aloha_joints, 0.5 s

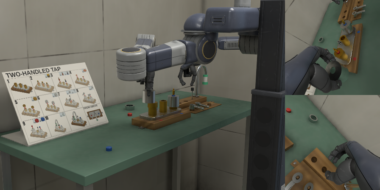R joints 79 86 -93 115 69 -55 27, 459 -274 135, 0 0 -100, 97 24 0, 28, tips 15 25 125, 24 68 126, 6 68 125, -10 40 66, -21 39 59. L joints 77 85 -84 131 86 -62 5, 352 161 170, 0 1 -100, -65 76 1, 48, tips 15 -14 124, 24 -77 125, 7 -77 125, -11 -43 56, -22 -42 51. Torso joints 567. Base. Camera -678 1372 487, 65 -74 -20, -75 -66 0
[1.342, 1.476, -1.467, 2.285, 1.509, -1.077, 0.084, 0.50, 0.015, -0.014, 0.124, 0.024, -0.077, 0.125, 0.007, -0.077, 0.125, -0.011, -0.043, 0.056, -0.022, -0.042, 0.051, 1.372, 1.503, -1.628, 1.998, 1.200, -0.957, 0.479, 0.29, 0.015, 0.025, 0.125, 0.024, 0.068, 0.126, 0.006, 0.068, 0.125, -0.010, 0.040, 0.066, -0.021, 0.039, 0.059, 0.567, 0.000, 0.000, 0.000]

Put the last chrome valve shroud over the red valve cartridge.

[0.849, 1.672, -1.387, 2.223, 1.235, -1.281, 0.999, 0.34, 0.017, -0.037, 0.120, 0.023, -0.066, 0.124, 0.006, -0.066, 0.122, -0.010, -0.042, 0.056, -0.022, -0.042, 0.051, 1.453, 1.465, -1.629, 1.789, 1.327, -0.901, 0.198, 0.30, 0.015, 0.025, 0.124, 0.024, 0.068, 0.125, 0.006, 0.068, 0.125, -0.010, 0.040, 0.066, -0.021, 0.039, 0.059, 0.568, 0.000, 0.000, 0.000]
